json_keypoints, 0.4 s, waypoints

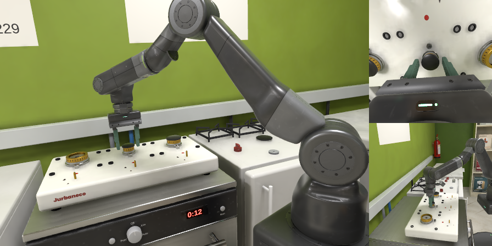R 652 222 955, -3 0 -100, 26 97 0, 60. Base. Camera -159 528 1215, 80 -56 -23, -58 -81 -7
{"arm": {"points": [655.0, 222.2, 1074.6, 641.7, 184.0, 954.8, 662.1, 260.9, 954.4]}, "base": [0.0, 0.0, 0.000]}

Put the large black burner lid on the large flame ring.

{"arm": {"points": [652.5, 206.2, 1122.8, 639.1, 168.1, 1003.0, 659.5, 245.1, 1002.7]}, "base": [0.1, 0.0, 0.000]}
